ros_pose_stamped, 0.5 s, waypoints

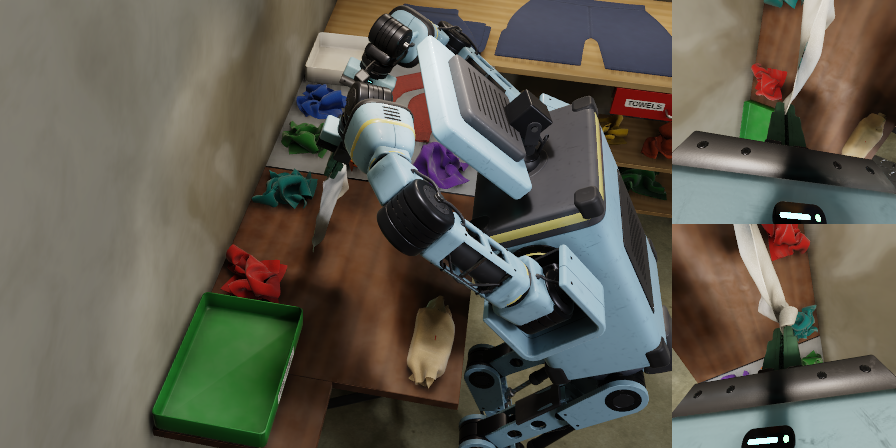R 502 -174 334, 35 14 -93, 94 -3 35, 2. L 505 22 332, 35 -13 -93, -94 -3 -35, 2. Base. Camera 260 1348 1387, 13 -74 -67, -98 -20 3
right_pose: {position: {x: 0.5024, y: -0.1742, z: 0.3343}, orientation: {x: 0.695, y: 0.693, z: 0.175, w: 0.074}}
right_gripper: {position: 0.0022}
left_pose: {position: {x: 0.5046, y: 0.0219, z: 0.3318}, orientation: {x: -0.695, y: 0.694, z: -0.174, w: 0.077}}
left_gripper: {position: 0.0019}
base: {forward: 0.0000, left: 0.0000, turn_left: 0.000}

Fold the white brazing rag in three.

right_pose: {position: {x: 0.5025, y: -0.1740, z: 0.3341}, orientation: {x: 0.695, y: 0.693, z: 0.175, w: 0.074}}
right_gripper: {position: 0.0000}
left_pose: {position: {x: 0.5049, y: 0.0218, z: 0.3323}, orientation: {x: -0.694, y: 0.694, z: -0.174, w: 0.078}}
left_gripper: {position: 0.0001}
